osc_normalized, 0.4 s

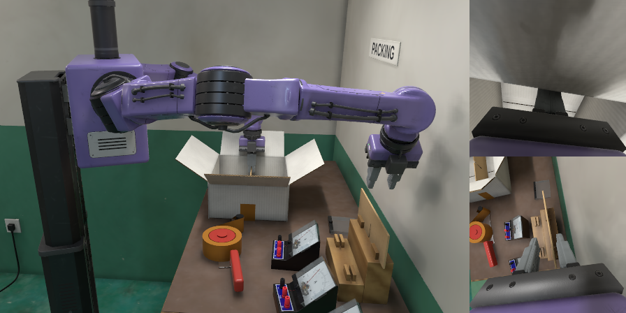R 604 -440 276, 19 46 -87, 93 -38 0, 34. L 529 193 83, -2 -3 -100, 93 -37 0, 3. Base. Camera 63 -1099 601, 28 90 -32, 96 -29 1

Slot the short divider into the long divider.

[0.024, 0.031, -0.387, 0.000, 0.000, 0.000, 0.27, 0.000, 0.000, 0.000, 0.000, 0.000, 0.000, 0.90, 0.000, 0.000, 0.000]
